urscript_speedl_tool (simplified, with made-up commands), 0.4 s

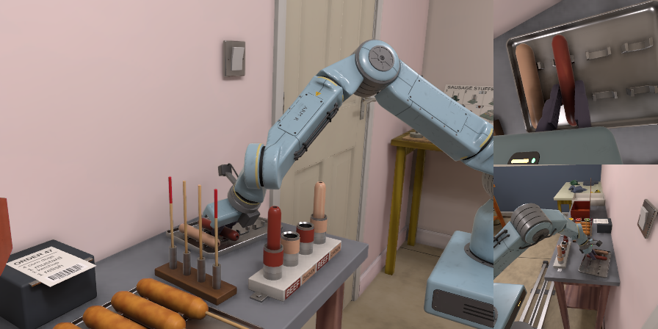R -40 364 890, -40 82 41, 72 -1 70, 21. Base. Camera 386, 0 24 97, 100 -1 0

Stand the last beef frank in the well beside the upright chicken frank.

speedl(in_tool([0.044, 0.001, -0.065, 0.00, 0.00, -0.01]), a=5)
rq_move(199)
set_base([0.000, 0.000, 0.000])
